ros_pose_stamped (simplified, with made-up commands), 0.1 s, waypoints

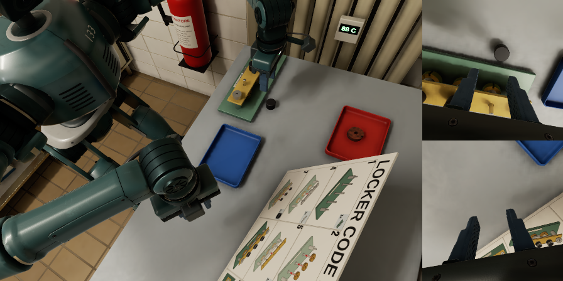R 487 -166 127, 0 0 -100, 61 79 0, 38. L 492 232 91, -1 0 -100, -4 -100 0, 40. Base. Camera 650 -254 655, -33 39 -86, 89 44 -14
right_pose: {position: {x: 0.4868, y: -0.1657, z: 0.1269}, orientation: {x: 0.324, y: 0.946, z: 0.001, w: 0.001}}
right_gripper: {position: 0.0380}
left_pose: {position: {x: 0.4916, y: 0.2321, z: 0.0906}, orientation: {x: 1.000, y: -0.019, z: -0.007, w: 0.002}}
left_gripper: {position: 0.0399}
base: {forward: 0.0000, left: 0.0000, turn_left: 0.000}

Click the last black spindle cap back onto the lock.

right_pose: {position: {x: 0.4866, y: -0.1657, z: 0.1268}, orientation: {x: 0.327, y: 0.945, z: -0.001, w: 0.001}}
left_pose: {position: {x: 0.5065, y: 0.2203, z: 0.0604}, orientation: {x: 1.000, y: -0.014, z: -0.005, w: 0.002}}
base: {forward: 0.0002, left: 0.0001, turn_left: 0.001}
